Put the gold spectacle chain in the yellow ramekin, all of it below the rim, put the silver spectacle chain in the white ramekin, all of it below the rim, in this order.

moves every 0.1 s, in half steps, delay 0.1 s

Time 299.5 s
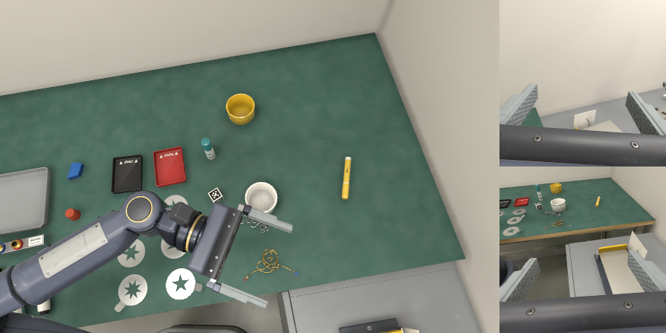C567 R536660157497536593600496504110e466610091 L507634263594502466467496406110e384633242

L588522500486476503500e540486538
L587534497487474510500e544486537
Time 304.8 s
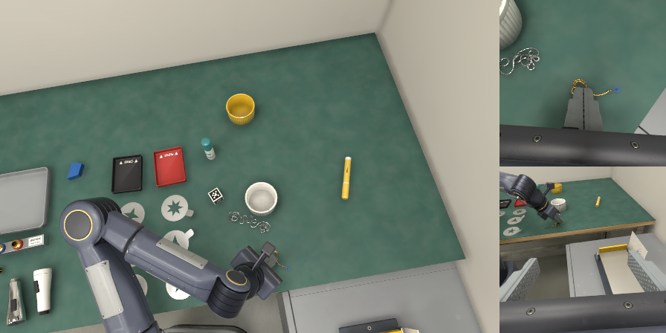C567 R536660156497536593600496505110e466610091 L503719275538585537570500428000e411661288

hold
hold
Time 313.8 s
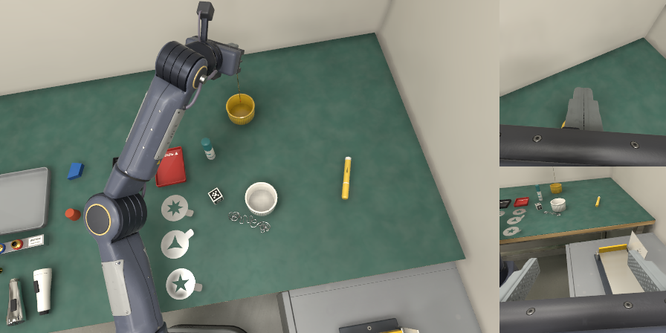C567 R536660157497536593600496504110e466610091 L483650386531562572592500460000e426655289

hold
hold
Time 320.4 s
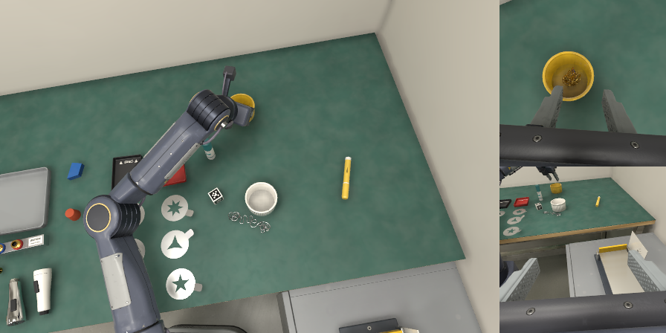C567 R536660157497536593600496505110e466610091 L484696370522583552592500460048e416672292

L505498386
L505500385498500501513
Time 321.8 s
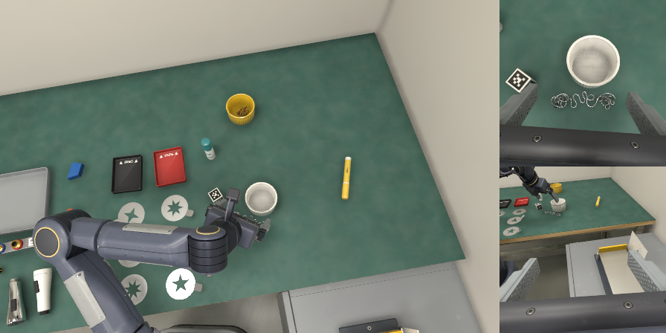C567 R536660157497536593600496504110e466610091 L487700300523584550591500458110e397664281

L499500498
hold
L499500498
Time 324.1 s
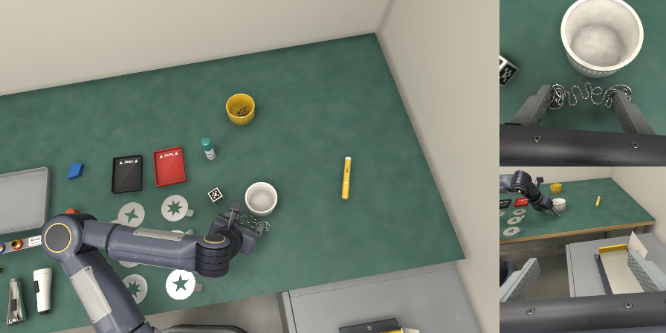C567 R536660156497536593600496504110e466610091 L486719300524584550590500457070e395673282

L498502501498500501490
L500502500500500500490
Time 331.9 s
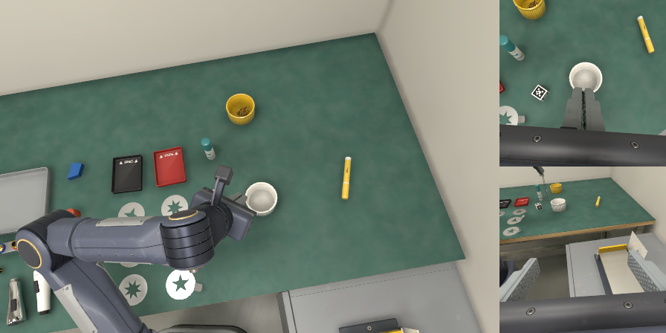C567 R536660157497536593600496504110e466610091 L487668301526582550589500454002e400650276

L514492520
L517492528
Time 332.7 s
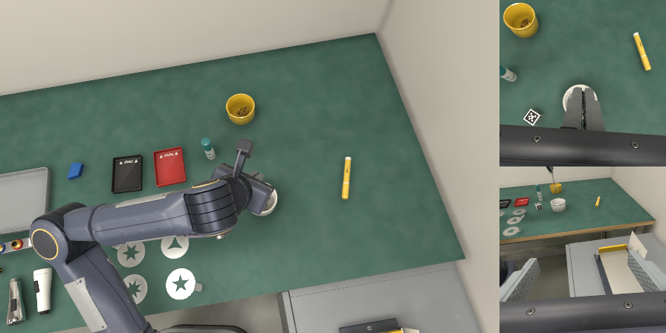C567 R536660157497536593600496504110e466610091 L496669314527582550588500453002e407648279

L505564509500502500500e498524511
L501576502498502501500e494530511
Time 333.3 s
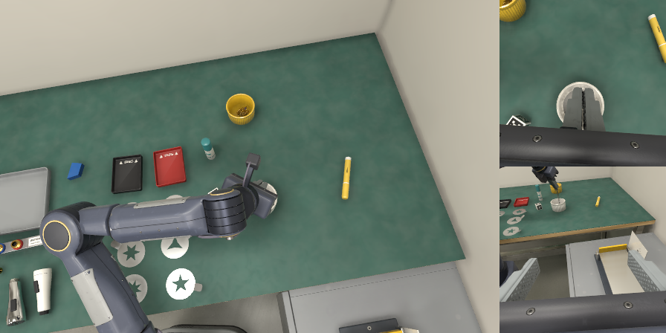C567 R536660157497536593600496504110e466610091 L498692316527583549588500452002e405657283

L497576497e493532509
L497568499e497530508
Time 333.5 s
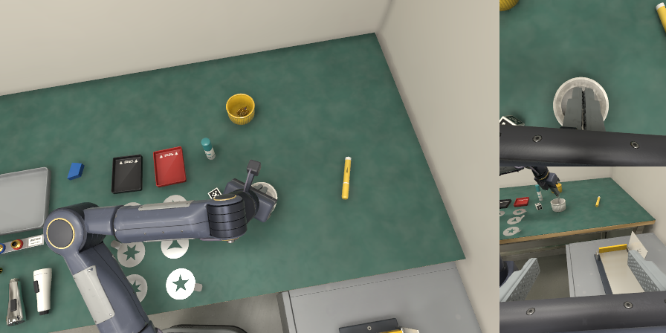C567 R536660157497536593600496504110e466610091 L497701315527583549588500452002e404660284

L497554499e498526507
L497544499
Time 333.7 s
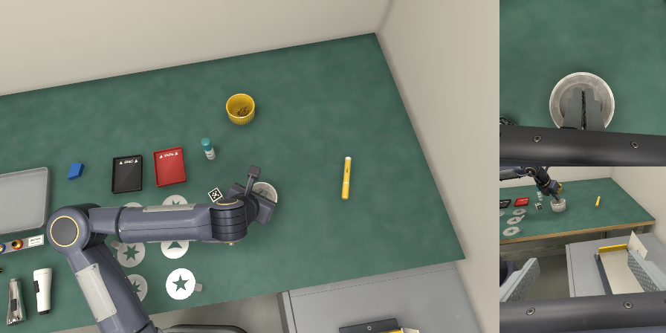C567 R536660157497536593600496504110e466610091 L497708316527583549588500452002e404663285

L499528498
L499516496498500501518
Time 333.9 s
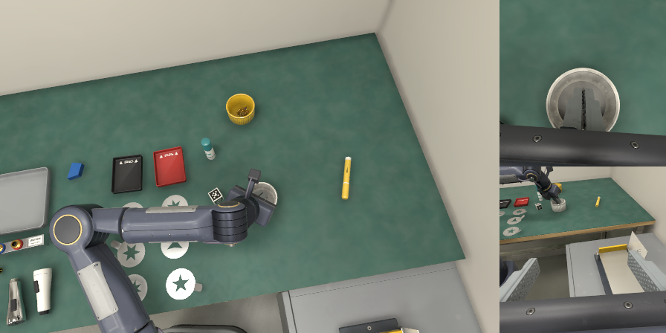C567 R536660157497536593600496504110e466610091 L497712316527583549588500452002e403665285

L499504496
hold
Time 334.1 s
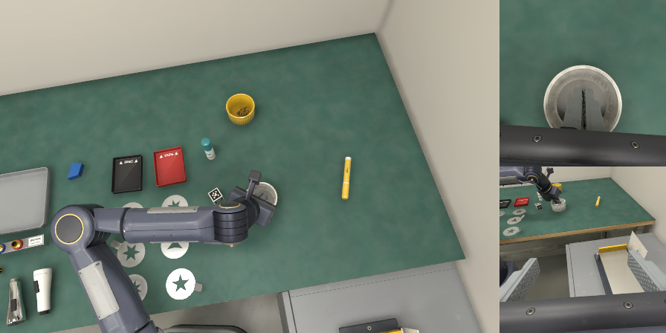C567 R536660157497536593600496504110e466610091 L497713315527583549588500452002e403666286

hold
hold
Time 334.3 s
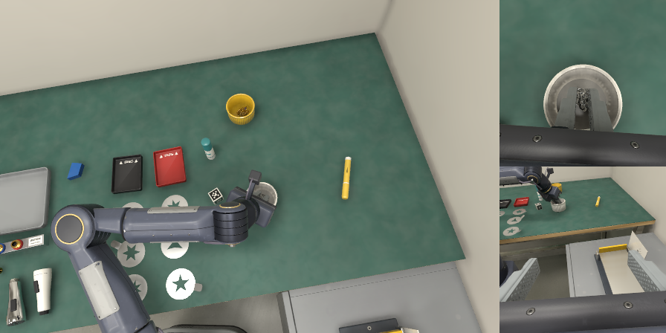C567 R536660157497536593600496504110e466610091 L497713315527583549588500452020e404666286

hold
hold
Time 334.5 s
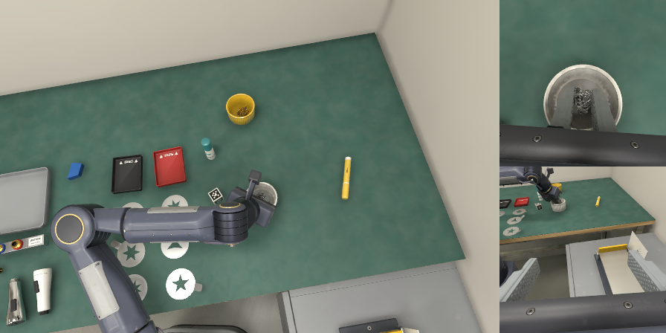C567 R536660157497536593600496504110e466610091 L497713315527583549588500452020e404666286

hold
hold
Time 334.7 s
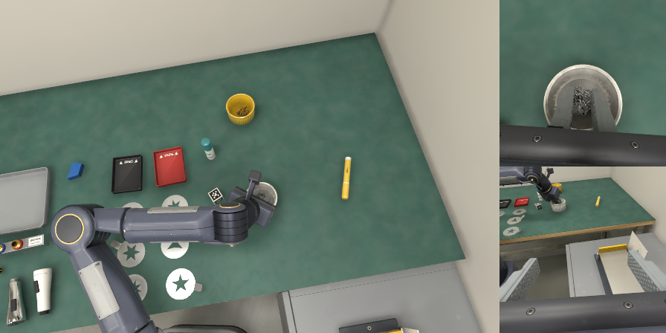C567 R536660157497536593600496504110e466610091 L497713315527583549588500452020e403666286

hold
hold
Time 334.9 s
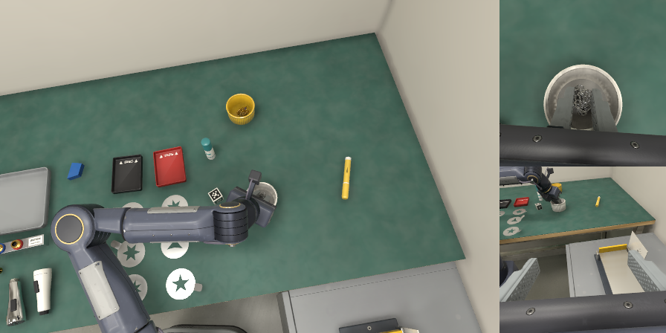C567 R536660157497536593600496504110e466610091 L497713315527583549588500452020e403666286

hold
hold
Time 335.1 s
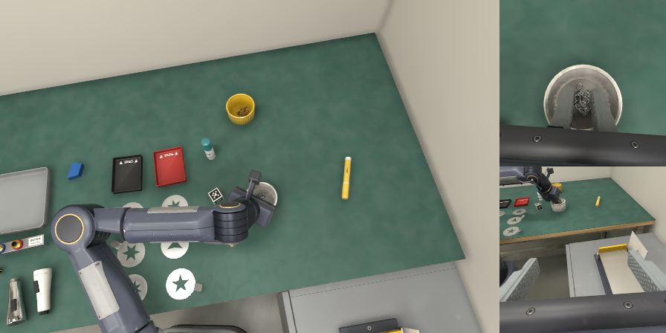C567 R536660157497536593600496504110e466610091 L497713315527583549588500452020e404666286

hold
hold
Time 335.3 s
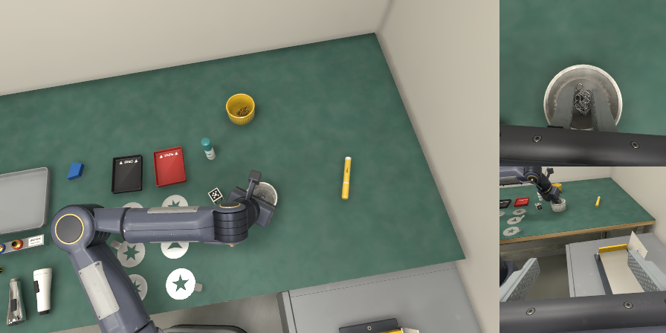C567 R536660157497536593600496504110e466610091 L497713315527583549588500452020e404666286

hold
hold
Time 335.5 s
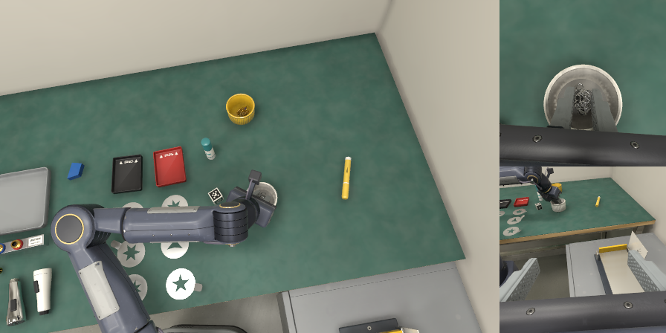C567 R536660157497536593600496504110e466610091 L497713315527583549588500452020e404666286

hold
hold
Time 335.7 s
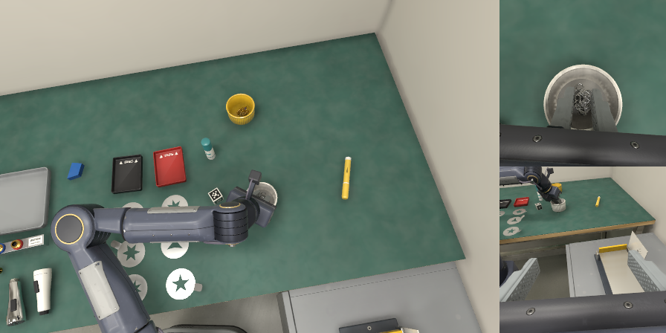C567 R536660157497536593600496504110e466610091 L497713315527583549588500452020e404666286

hold
L499482498
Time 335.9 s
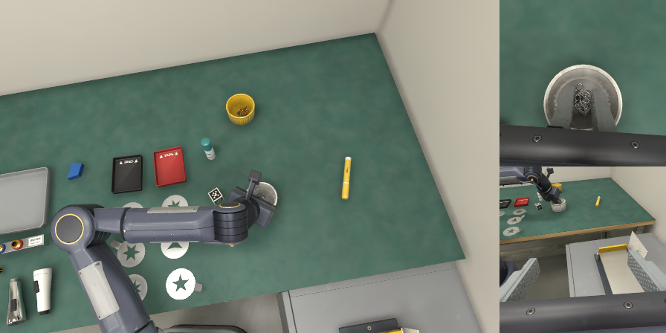C567 R536660157497536593600496504110e466610091 L497713315527583549588500452020e404666286

L497462499500500500507
L495436493e498474490
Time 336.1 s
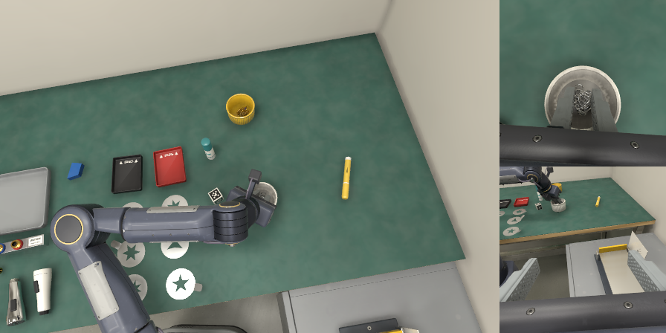C567 R536660157497536593600496504110e466610091 L497710315527583549588500452020e404664285

L493420488500500500525e498470488
L488410479e495462482
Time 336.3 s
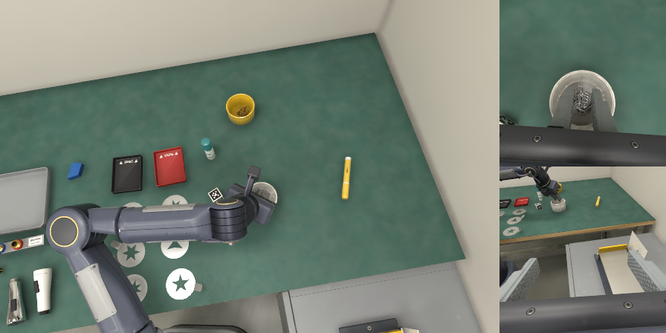C567 R536660157497536593600496504110e466610091 L497702314527583548588500452023e403661284

L482408470500500500540e492460479
L479408463502500499531e492464479
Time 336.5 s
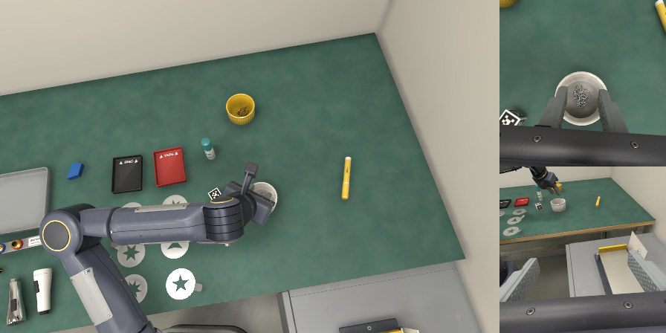C567 R536660157497536593600496505110e466610091 L496695313527583548588500452044e403659283

L479410461500500500528e495466481
L481428467e495472482
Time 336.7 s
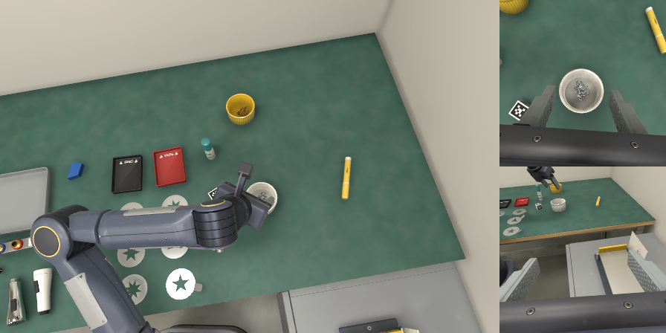C567 R536660157497536593600496505110e466610091 L494685309527583549588500452073e402655281

L486446475e499480487
L492472486
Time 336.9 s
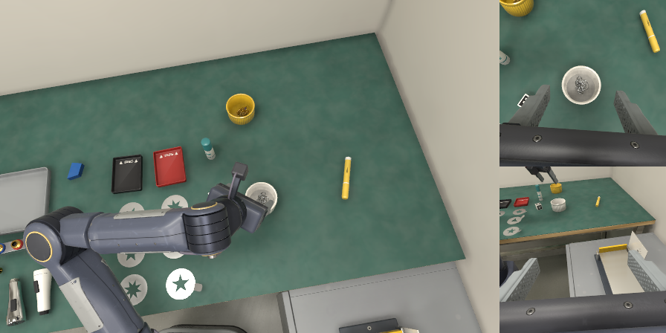C567 R536660157497536593600496504110e466610091 L492678305527583549588500452080e401652279

hold
L497498499
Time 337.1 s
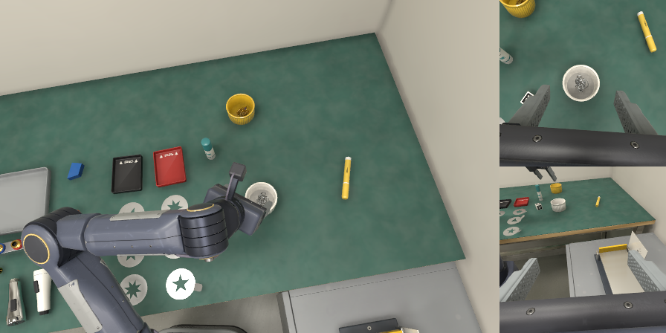C567 R536660157497536593600496504110e466610091 L491676304527583548588500452080e401651278

hold
hold
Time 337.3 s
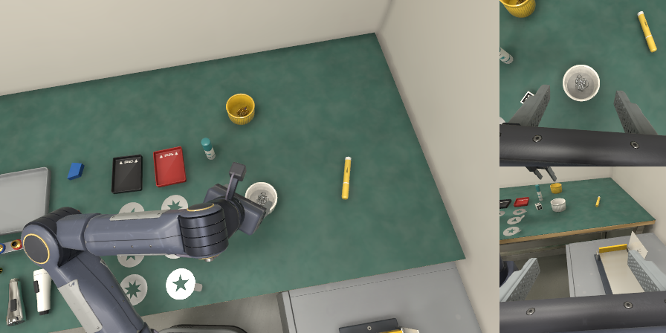C567 R536660157497536593600496504110e466610091 L491676304527583548588500452080e401651278

hold
hold
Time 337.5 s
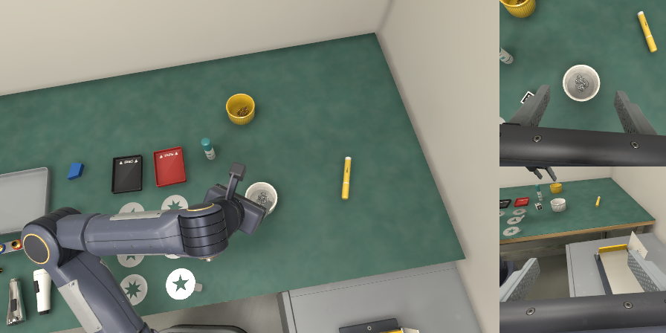C567 R536660157497536593600496504110e466610091 L491676304527583548588500452080e401651278

hold
hold
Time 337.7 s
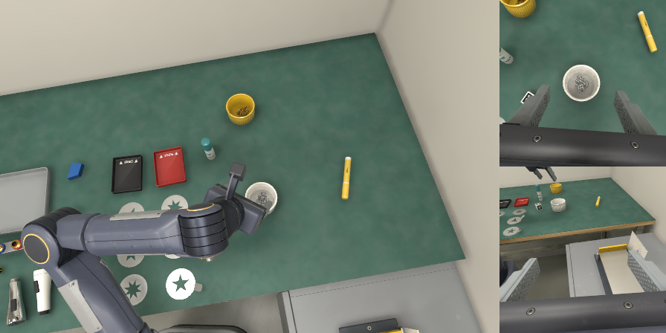C567 R536660157497536593600496504110e466610091 L491676304527583548588500452080e401651278

hold
hold
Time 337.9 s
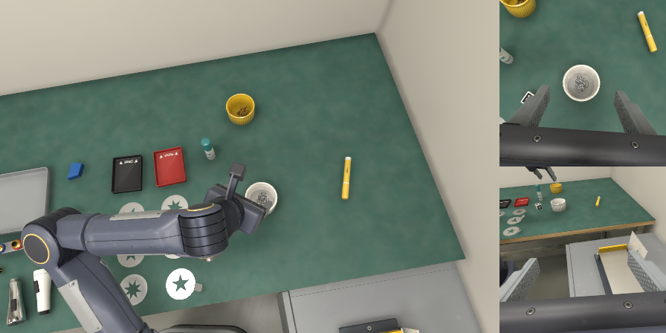C567 R536660157497536593600496504110e466610091 L491676304527583548588500452080e401651278

done
